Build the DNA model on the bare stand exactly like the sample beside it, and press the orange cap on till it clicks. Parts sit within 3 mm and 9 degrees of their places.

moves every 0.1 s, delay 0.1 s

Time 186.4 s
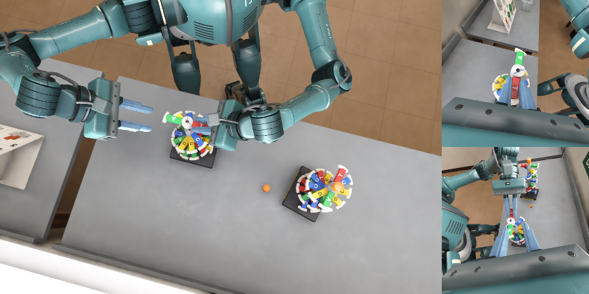C578 R465671300572569501499502400030e383678343 L488698306428567519526500597015e577701336

hold
L500501500
L501503500
L501505500
L501506500
L500506500
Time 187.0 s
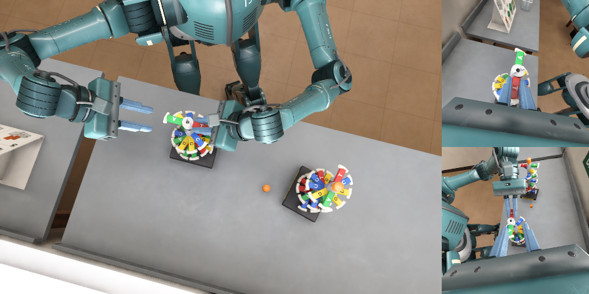C578 R465671300572569501499502400030e383678342 L488700306428567519526500597015e578702337

L500506500
L500506500
L500506500
L500504500
hold
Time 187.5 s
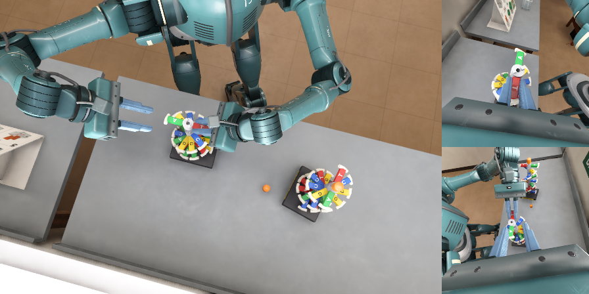C578 R465671300572569501499502400030e383678342 L488703306428567519526500597015e578704337

hold
L501510500
L501519500
L500519500
L500512500
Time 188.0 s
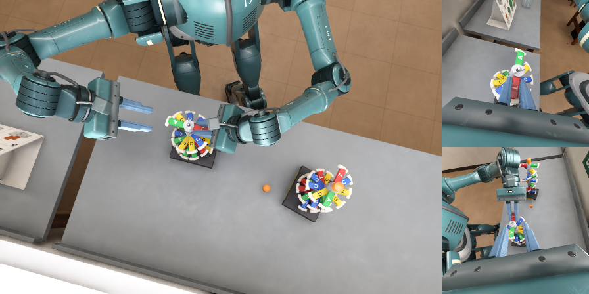C578 R465671300572569501499502400030e383678343 L488708306428567519525500597015e579707338

L500508500
L500506500
L500504499
L500503499
hold
